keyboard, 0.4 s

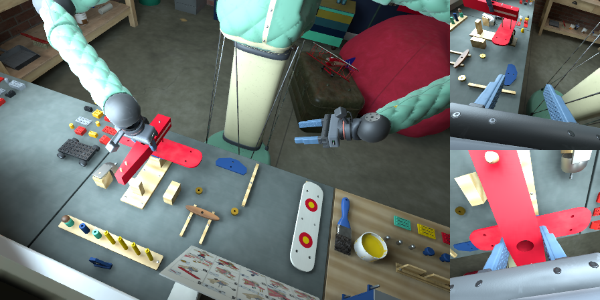R -209 676 538, 8 97 24, -94 0 34, 50. L 307 603 568, -81 50 30, 35 0 94, 68. Base. Camera 854, 7 78 62, 100 -9 0

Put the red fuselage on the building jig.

R> f42 x10
